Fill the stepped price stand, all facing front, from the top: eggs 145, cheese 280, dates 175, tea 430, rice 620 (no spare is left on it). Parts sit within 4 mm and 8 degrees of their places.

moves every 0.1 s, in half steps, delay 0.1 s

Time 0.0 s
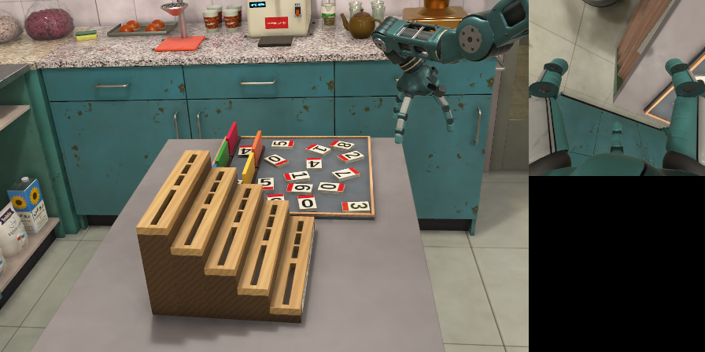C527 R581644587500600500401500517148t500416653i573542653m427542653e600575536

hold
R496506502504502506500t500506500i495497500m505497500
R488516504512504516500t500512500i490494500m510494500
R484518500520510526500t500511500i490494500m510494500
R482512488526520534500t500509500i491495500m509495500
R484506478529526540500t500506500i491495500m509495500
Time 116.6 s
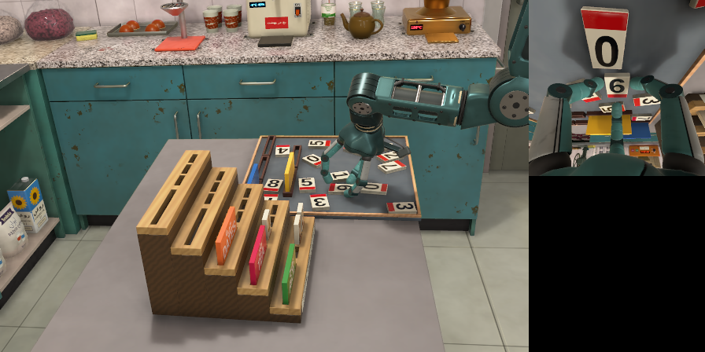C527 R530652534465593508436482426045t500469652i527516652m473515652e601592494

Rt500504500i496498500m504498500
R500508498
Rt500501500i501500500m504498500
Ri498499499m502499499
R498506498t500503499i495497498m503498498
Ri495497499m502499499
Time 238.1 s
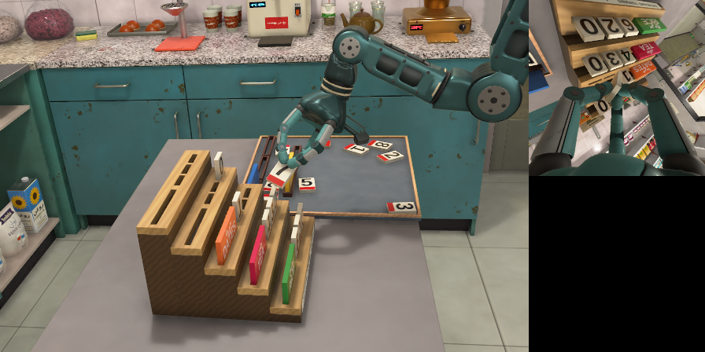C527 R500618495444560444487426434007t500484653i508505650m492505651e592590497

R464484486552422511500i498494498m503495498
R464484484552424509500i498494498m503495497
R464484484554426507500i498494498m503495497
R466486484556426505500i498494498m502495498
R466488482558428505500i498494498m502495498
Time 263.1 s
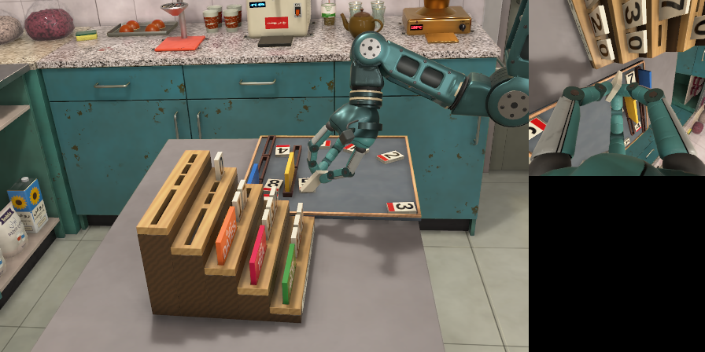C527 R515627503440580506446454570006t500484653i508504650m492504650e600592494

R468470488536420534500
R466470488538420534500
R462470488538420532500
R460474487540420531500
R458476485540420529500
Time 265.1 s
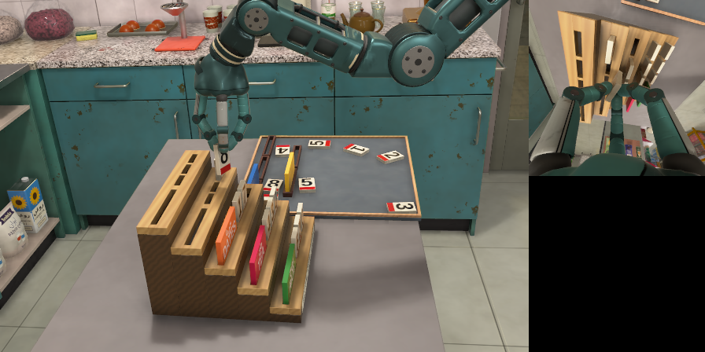C527 R471604485495600493592502461006t500484653i508504650m492504650e552568487

R488526496528472500500
R496528500512488502500
R500520504
hold
hold
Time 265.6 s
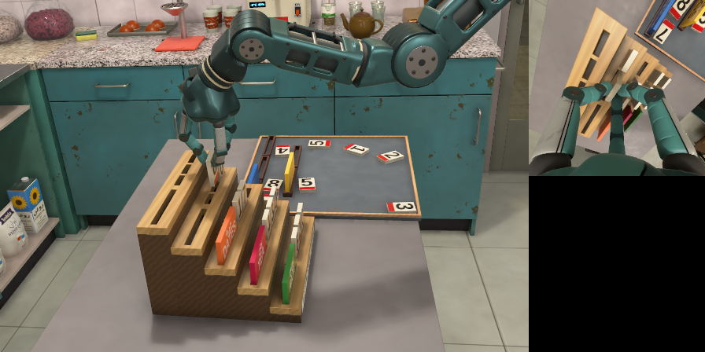C527 R467609485494599515599508486006t500484653i508504650m492504650e552567482

R500500500500500500500
hold
hold
hold
R500502500498500500500
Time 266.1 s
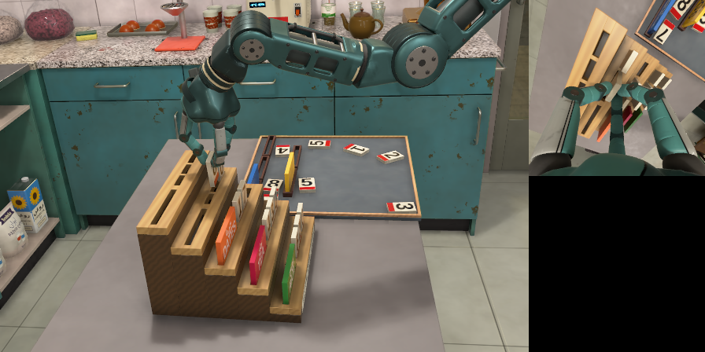C527 R467610485494599515599508486006t500484653i508504650m492504650e552567482

R500506500496500500500
R500510500
R500510498
R500506496
R500504496
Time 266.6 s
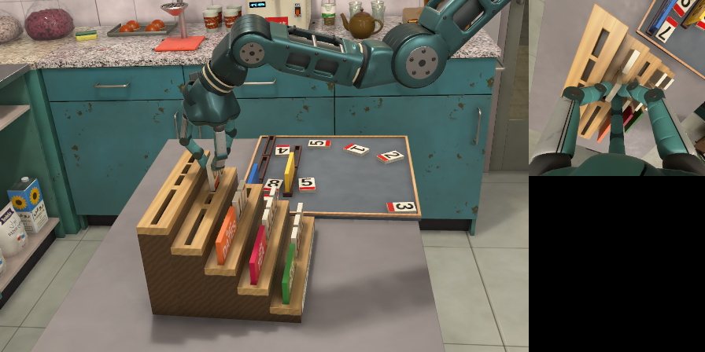C527 R467611485494599513599508485006t500484653i508504650m492504650e552567483

R500504496
R500504496498500500500
R500506502494500502500
R502508506488500502500
R502508508486500502500
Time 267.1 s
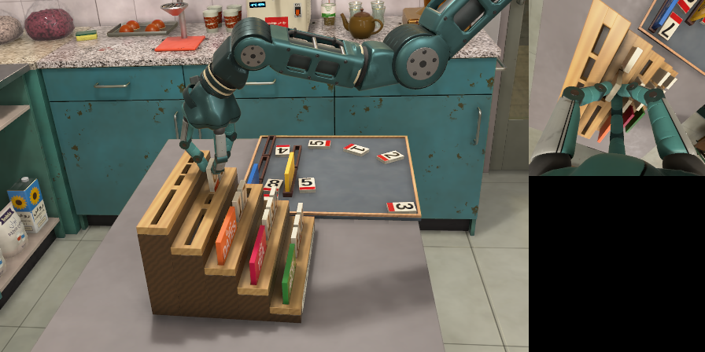C527 R467613484493599510599508485006t500484653i508504650m492504650e552568483

R502506508488500502500
R502508508488500502500
R502508508490500502500
hold
R500502502
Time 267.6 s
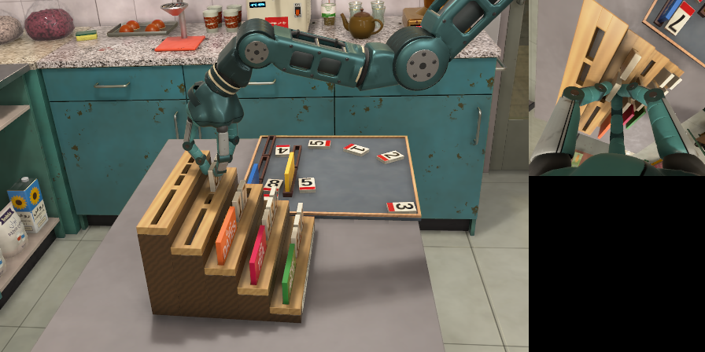C527 R467615486492600500598508484006t500484653i508504650m492504650e554570487

hold
hold
Rt500508496
Rt500505497i499499499m501499499
Rt500500499i505503501m495503501
Rt500498500i509505502m491505503
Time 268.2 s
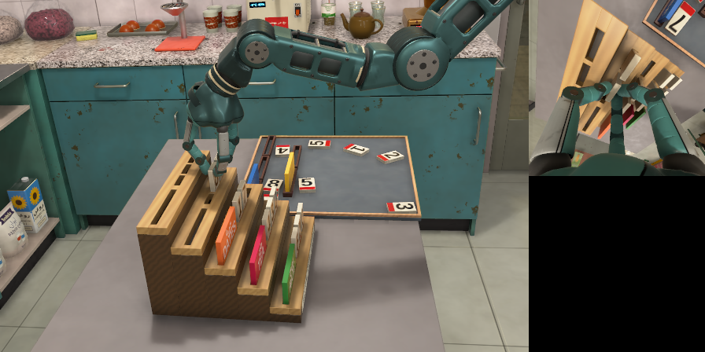C527 R467615486492600500598508484007t500483652i508505650m492505650e554570487

Rt500498500i509505503m491505503
Rt500498500i507504502m493504502
R500496500t500499500i503502501m497501501
R500484500i501500500
R502470502m501500500
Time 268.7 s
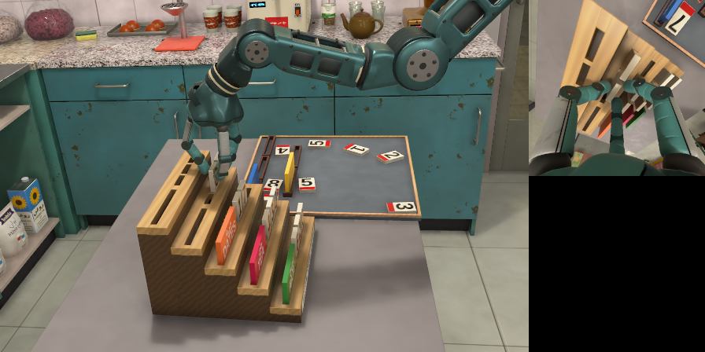C527 R467615486492600500598508484023t500480652i518510653m483510653e554570487

R506460508498506500500
R520460522498516498500t500496500i503502500m497502500
R547476549498536494500t500491500i508504500m492505500
R573500573498556492500t500489500i509505500m490506500
R585520585498564490500i507504500
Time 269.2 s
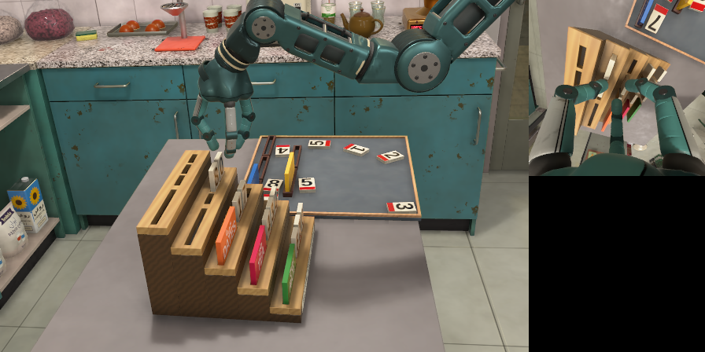C527 R477607496494600500591505459038t500472652i523513653m477514653e558573490

R589534587498566490500
R591538585498566490500
R591540583498566490500
R591542583500566492500
R593542583502568492500
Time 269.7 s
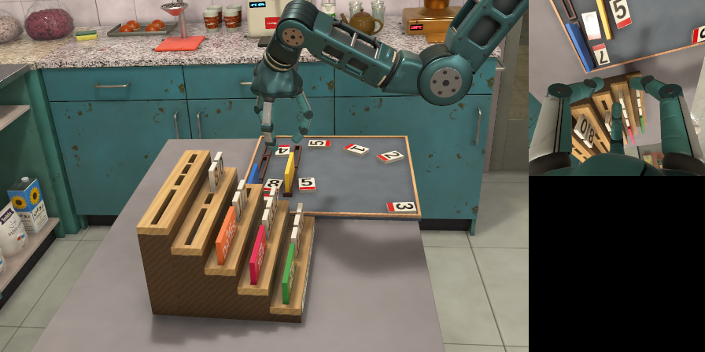C527 R499616517501600498556498417046t500469652i527516653m473516653e568581495

R593540581502568492500
R593538581502566494500
R593538581504566494500
R595538579506568494500
R595536577506568496500
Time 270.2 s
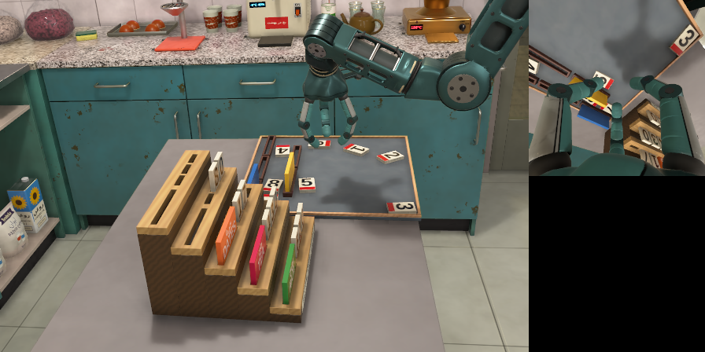C527 R525626539505600498494498400046t500469652i527516653m473516653e580586501

R595534577506566496500
R597536577506566496500
R597536575508566496500
R597536575510566496500
R595536571510564496500
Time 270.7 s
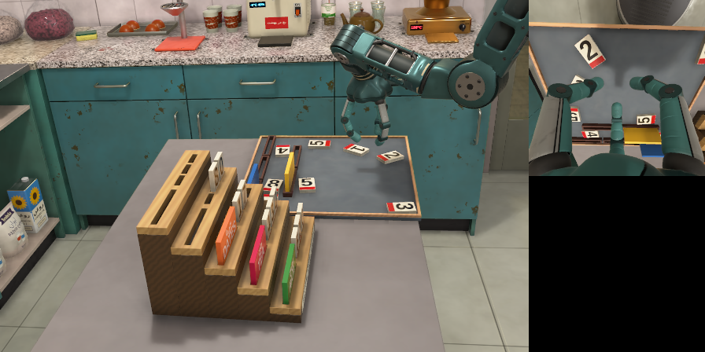C527 R552636561507600500435504424046t500469652i527516653m473516653e589588507

R591542565510560498500
R575548551508548500500
R546544529506526500500
R518534510504510500500
hold
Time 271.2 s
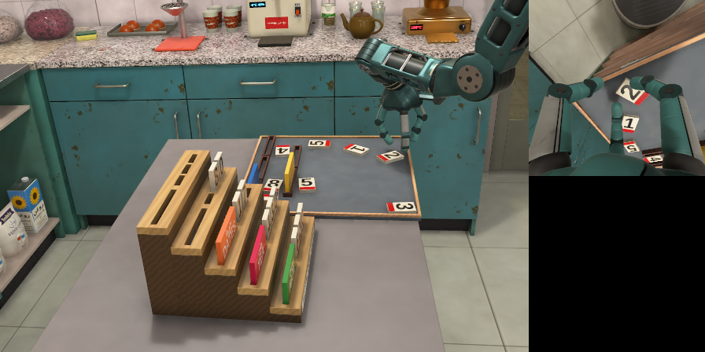C527 R571648574508600503410508458046t500468652i527516653m473516653e593587514

R498504500
hold
hold
R500508500
R500518500
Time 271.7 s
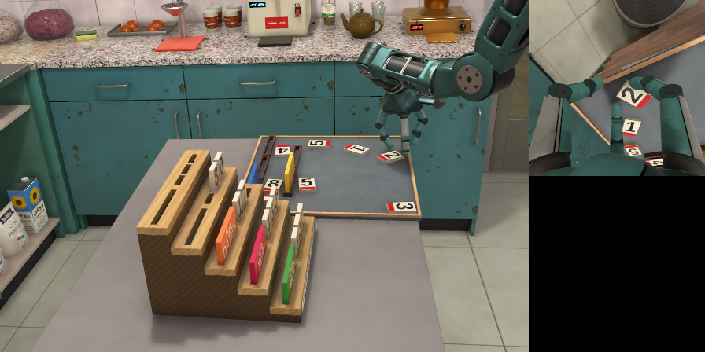C527 R571650574508600504410509458046t500468652i527516653m473516653e593587514

R498520500
R498514500
R500510500
R500506500t500503500i497498500m503498500
R502506498t500505500i496497500m505497500
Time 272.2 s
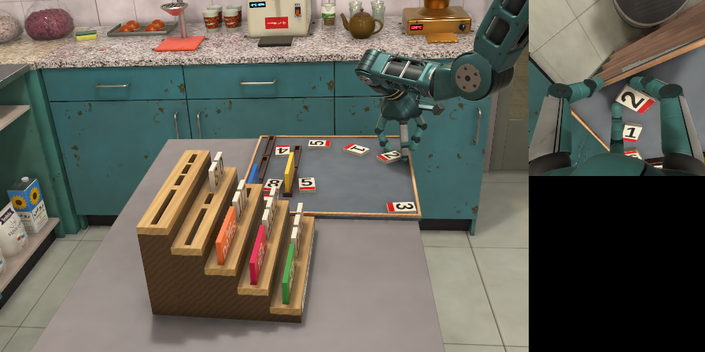C527 R571653574508600504410509458046t500469652i527516652m473516653e592587515

R502508500t500505500
Rt500502500i498499500m502499500
Rt500502499i495497498m505497498
Rt500502499
R502506498
R502500498
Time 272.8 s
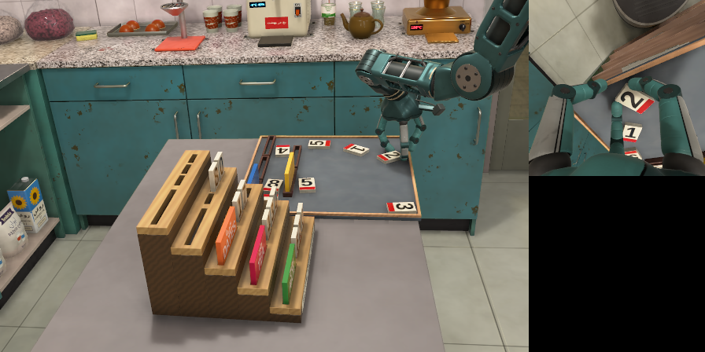C527 R571653574507600504410508458038t500474652i525514652m476514652e592587515

R500492498
R500484500
R500480500
R500482500
R500490500
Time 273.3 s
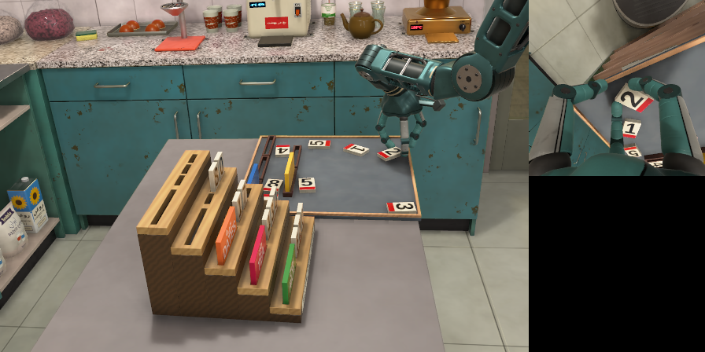C527 R571650574508600504410509458038t500475652i525514652m476514652e593587514

hold
hold
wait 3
R500496502
R498494502
hold
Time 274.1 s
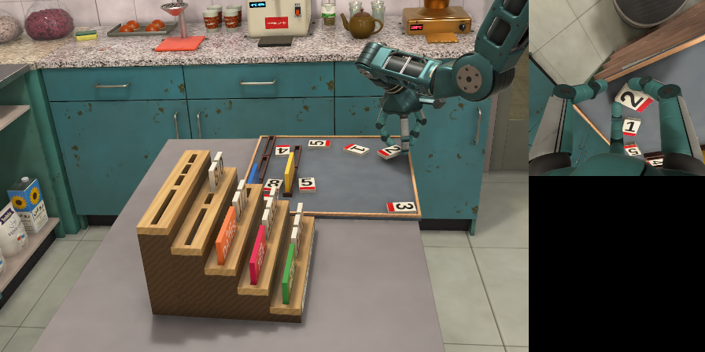C527 R571649574508600504410509458038t500475652i525514652m476514652e593587514

hold
hold
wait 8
R500496482500496500500
R499492458498488500500
R499490422498476502500
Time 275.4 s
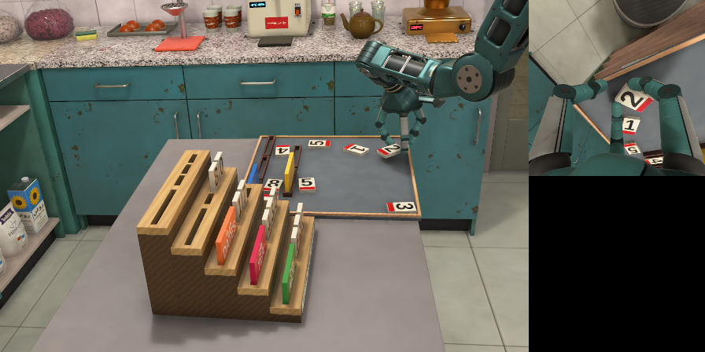C527 R571648573508600504410509457038t500475652i525514652m476514652e593588513

R499488392498466504500
R504488374496460506500
R506492374496458506500
R507508394496464506500
R507524420494472504500
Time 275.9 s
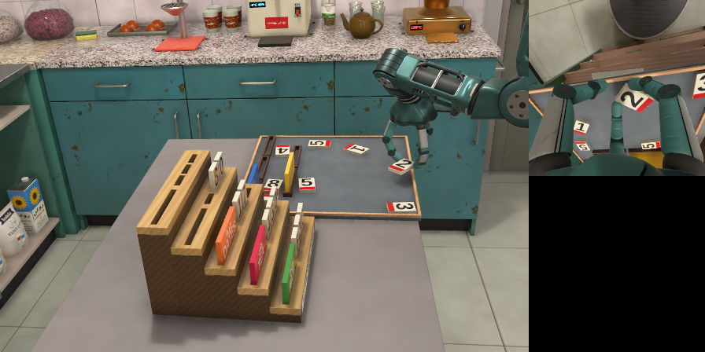C527 R571645544503600504428505431038t500475652i525514652m476514652e610593492

R503530456494484502500
R500528486
R498522498
R498516500
R500510500
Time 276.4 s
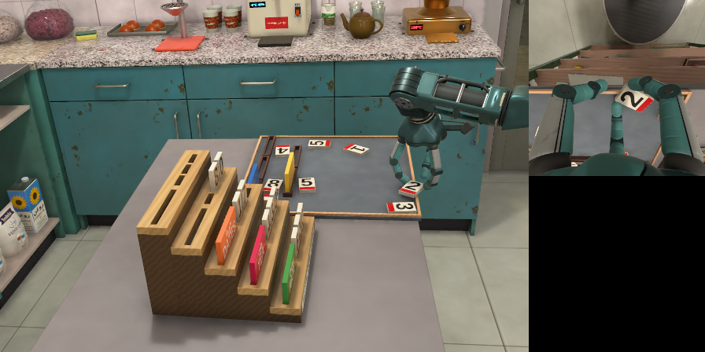C527 R572652533501600501438502422038t500475652i525514652m476514652e618593487

R500510500
hold
R500502502
R500488502
R496472498500504504500
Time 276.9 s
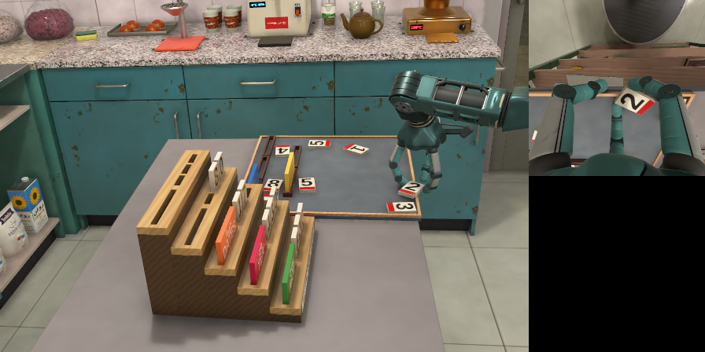C527 R572654533501600501438501422037t500475652i525514652m476514652e618593488

R482466486496524516500
R468470470490548532500
R457482457483566542500
R449496449479576546500
R447498447475582544500
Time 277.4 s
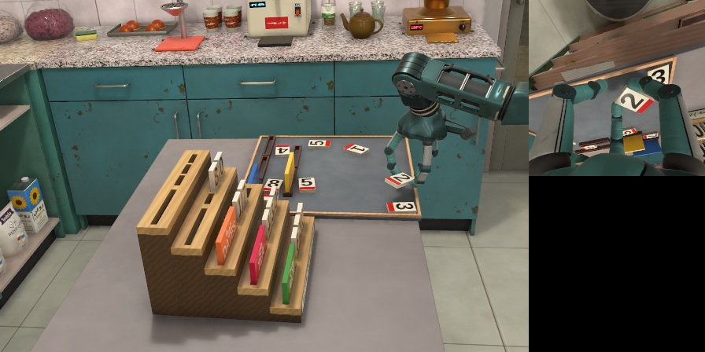C527 R564647527479598498418481446038t500475652i525514652m476514652e619593487

R447496445471584540500
R447494445470582530500
R447496445466580520500
R445502447460580509500
R445506449454580497500
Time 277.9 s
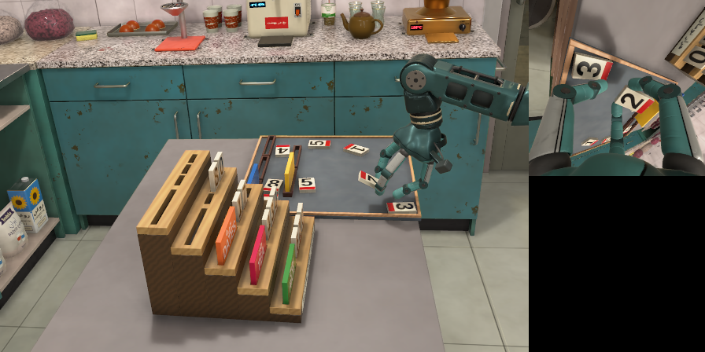C527 R549645513449586505417450525038t500475652i525514652m476514652e623592486

R445506449450578485500
R445506451446576475500
R445500455444572465500
R447494457443568457500
R450492461443564453500
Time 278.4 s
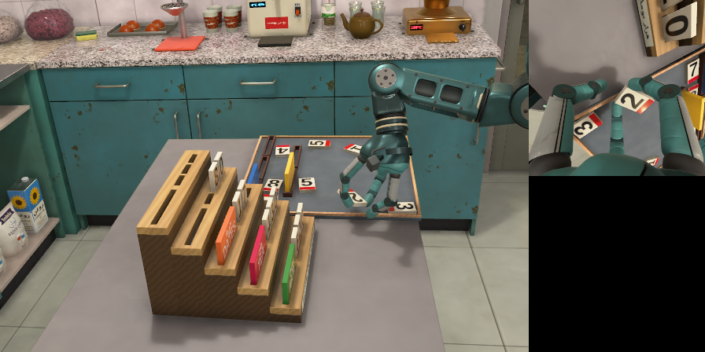C527 R535647499467594496457489590038t500475652i525514652m476514652e607593493

R454496467447560453500
R468510484458550461500
R482522498472536474500
R494526508486520488500
R502520510
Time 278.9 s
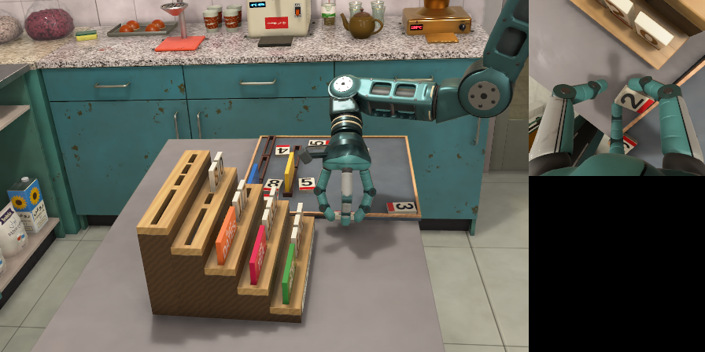C527 R526648491494593465510536593038t500475652i525514652m476514652e590589501

R502506510504500500500
R500494508510500498500
R500484508518500498500
R502480512524500498500
R504482516526500496500
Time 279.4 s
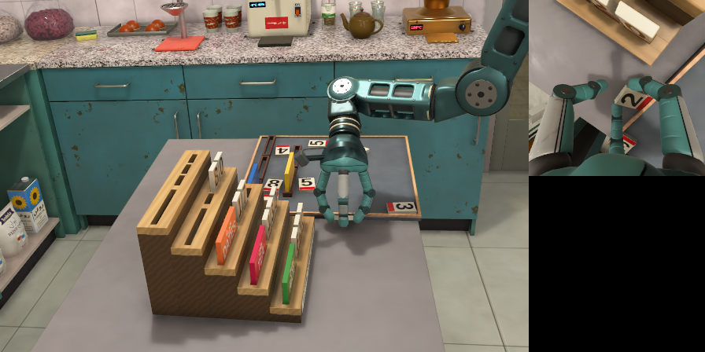C527 R526648495496596472514528595038t500475652i525514652m476514652e591590500

R504486518524500496500
R504490522524500496500
R504496524524500496500
R502500522520500496500
R502502516514500498500
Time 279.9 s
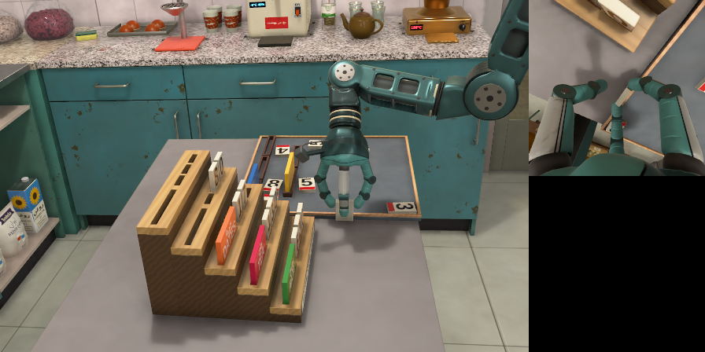C527 R527646500499600493515507599038t500475652i525514652m476514652e592590498

R502502508508500498500t500498500i497499499m502499499
Rt500494501i501501500m498501500
Rt500492501i504502500m496502500
Rm496502500
Ri503502500
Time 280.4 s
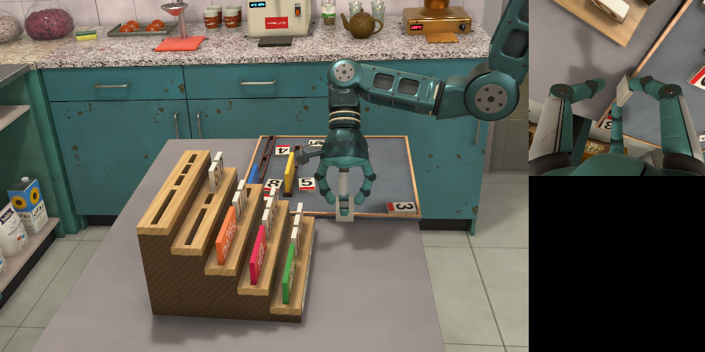C527 R527646503500600500515500599044t500470652i526515652m474515652e592590498

R500500502
R500500510
R502500520
R504498524
R504498524
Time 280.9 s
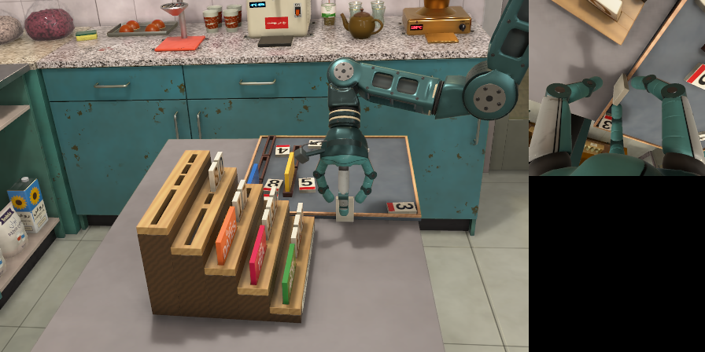C527 R527646505500600500515500599050t500467653i529517652m471517652e591590499

hold
R500500504
hold
hold
R500498498t500503500i498499500m502499500
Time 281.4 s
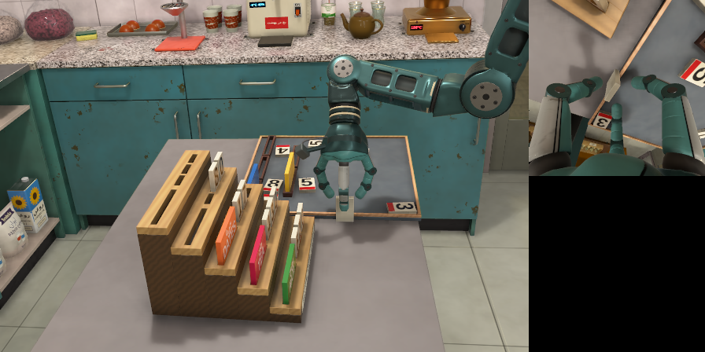C527 R528646508500600500515500599050t500467653i529517652m471517652e591590500

R500498498500498500500t500509500i493496500m507496500
Rt500512500i490494500m510494500
Rt500505500i491495500m509495500
R498500498t500505500i496498500m504498500
R498500496t500505500i496498500m504497500
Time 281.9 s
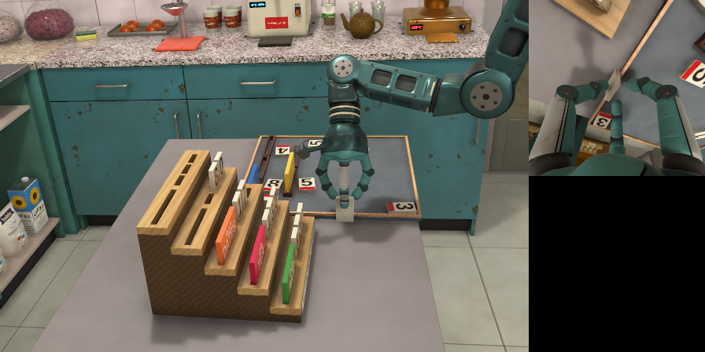C527 R528646508500600500514500599030t500477653i521512652m480512652e591590500

Ri496498500m504498500
Rt500505500m504497500
Rt500505500i496498500m504497500
Rt500505500i496498500m504497500
Rt500505500i496498500m505497500
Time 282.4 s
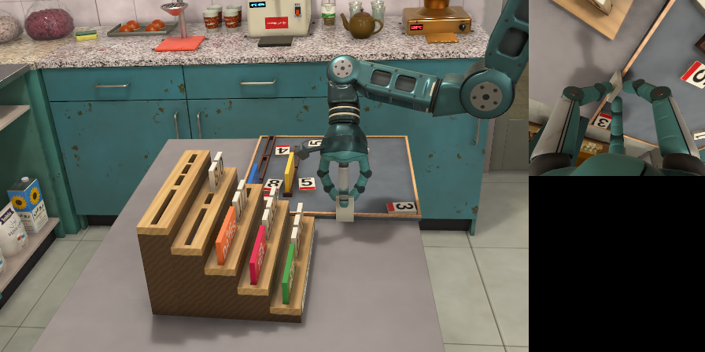C527 R528646507500600500514500599018t500484653i516509652m485509653e591590500

Rt500500499i496497500m500500499
Ri495497500
R500502500t500503499i498499499m503499499
Rt500508498i496498498m507496498
Rt500511496i493496495m511494495
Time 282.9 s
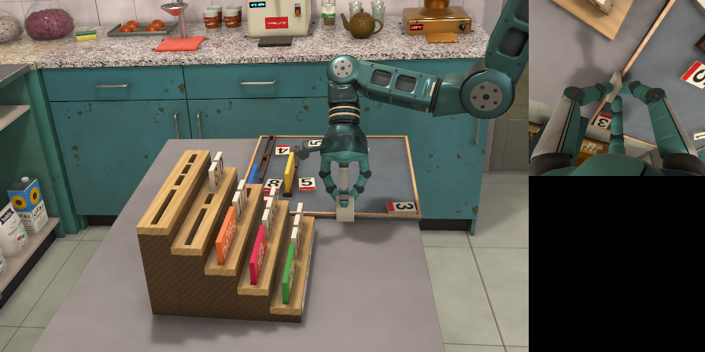C527 R528646507500600500514500599014t500484653i512507653m486508652e591590500

Rt500512495i490494494m512493494
R500498500i490494494
R500486502
R500472500502500502500i493496495m508495495
R496456498504492508500
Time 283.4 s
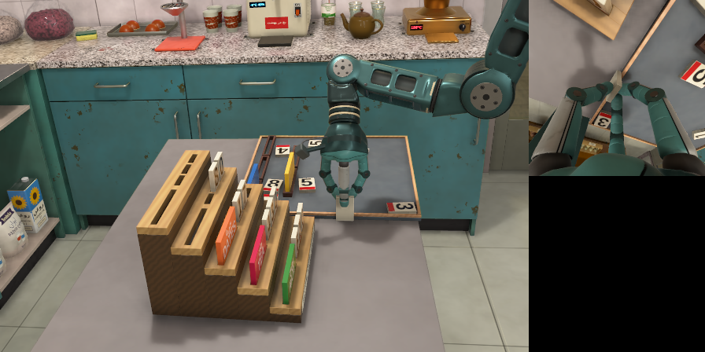C527 R528645507500600500514500599008t500485654i509505651m491505651e591590500

R490448496508482514500t500512494i494496497m507495496
R478456488516462530500
R470466482525442544500
R468472478529430548500t500513494i495496497m506495496
R468472478531426546500i496496497m506495496
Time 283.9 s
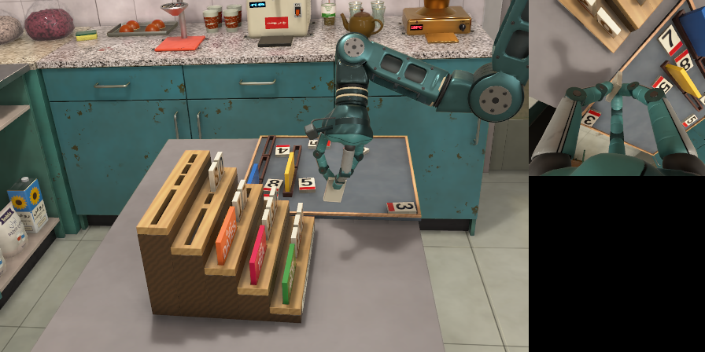C527 R522633505476597509487488598007t500485654i509505651m491505651e595591497

R468474480531424544500i496495497m506494496
R470474480531422540500i496495497m506494496
R468472478532420536500i496495497m506494496
R468472476532418534500i496495497m506494496
R466470476534418532500i496495497m505494496
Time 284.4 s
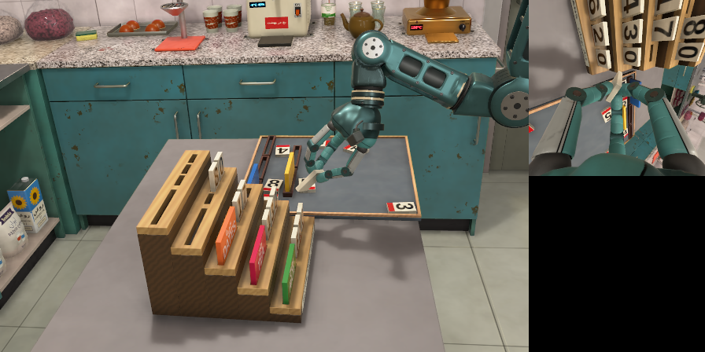C527 R513625499435576501439447559007t500485654i509505651m491505651e600592494

R466470476536418532500i497495497m505494496
R462474476536418530500t500513493i497494497m505493496
R458478477538418526500i497494498m505493497
R454478479540420525500i497494498m505493497
R454478479540420525500t500514494i497494498m505493497
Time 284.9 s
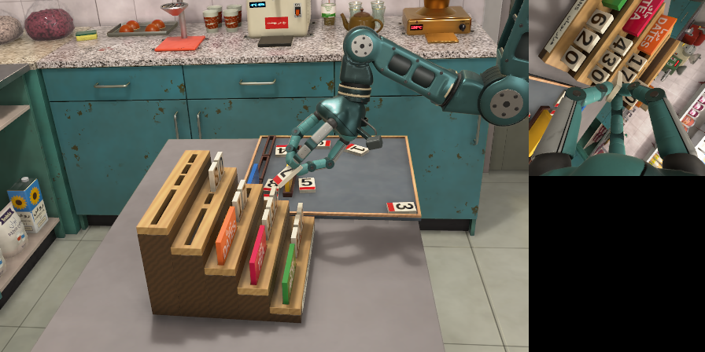C527 R502617492427560467441421485008t500485653i509505651m491505651e594591495

R454476477540418523500i497494498m505493497
R454474477544418521500i498494497m504493496
R454476479546420519500t500514493i498494498m504493496
R454476477546420517500i498494498m504493496
R456476477548422515500i498494498m504493497
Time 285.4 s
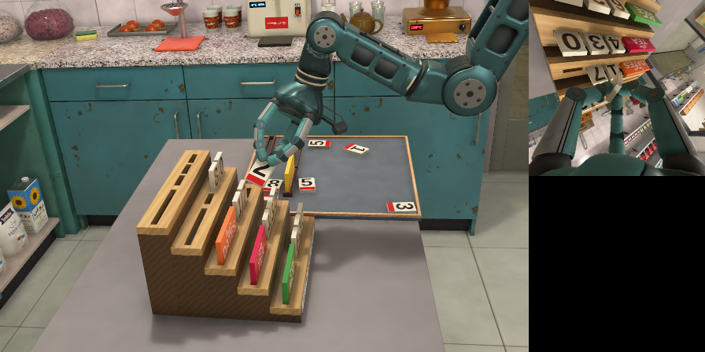C527 R490611485451566443493432427008t500485654i509505651m491505651e578585496

R456476475550424513500i498494498m504493497
R456476475552424511500i498494498m504493497
R456478475554424509500i498494498m504493497
R454484475556426507500i498494498m504493497
R454488475558428505500i498494498m504492497
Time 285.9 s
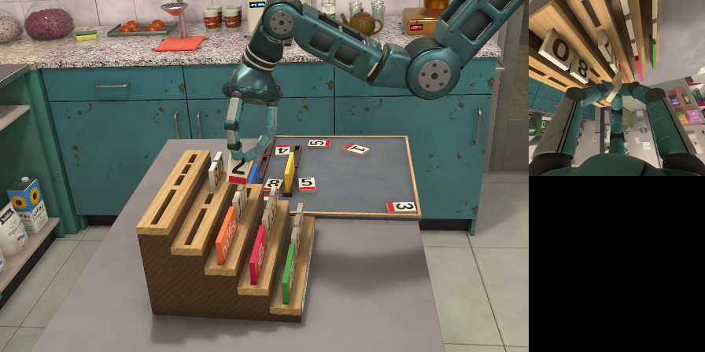C527 R478605479483588456559473423008t500485654i509505651m491505651e560575491

R454490475560428503500i498494498m504492497
R456494477560430503500i498494498m503492497
R464506484554440503500i498494498m503492497
R474518490544454501500i498494498m503492497
R486526496526472500500i498494498m503492496
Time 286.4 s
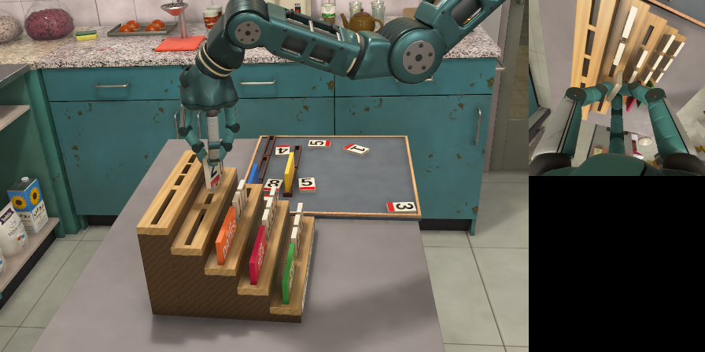C527 R467604474495600503596505471008t500485654i509505651m491505651e549564479

R496530502510488502500i498494498m503492496
R502520504504496502500i498494498m503492497
R502506502i498494498m503492497
Ri498494498m503492497
R500500500498500500500i498494498m503492497
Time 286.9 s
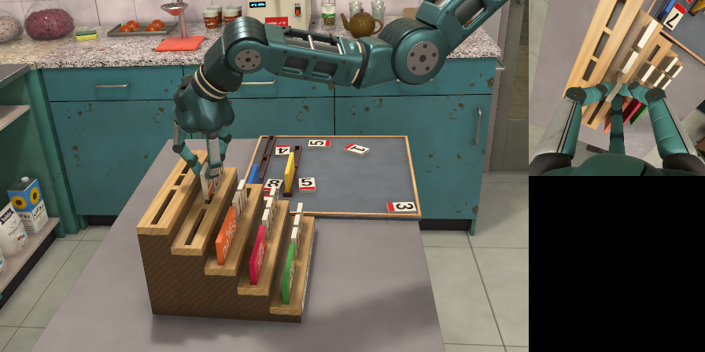C527 R465609474494599516599508486008t500485654i509505651m491505651e550564477

R500500500i498494498m503492497
Ri498494498m503492497
Ri498494498m503492497
Ri498494498m503492497
Ri498494498m503492497
R500504500i498494498m503492497
R500508500500498500500i498494498m503492497
